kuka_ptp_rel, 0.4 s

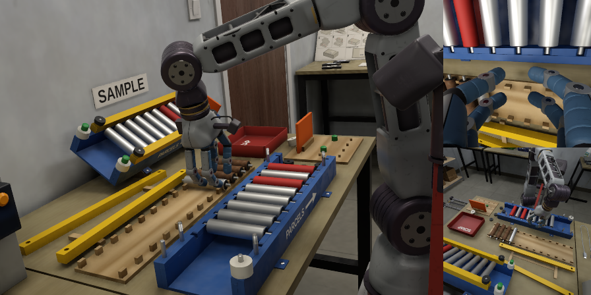R joints -28 2 106 -14 81 -59, 663 131 98, -2 -27 -96, 0 96 -27, 27, tips 19 -22 146, 18 22 147, -18 22 147, -18 -22 146. Torso joints 59. Camera 205 887 434, 48 -83 -30, -88 -47 -10

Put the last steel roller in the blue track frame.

PTP_REL {A1 11.39, A2 4.50, A3 -3.50, A4 -1.49, A5 -3.78, A6 -10.41}
GRIP(27.2)
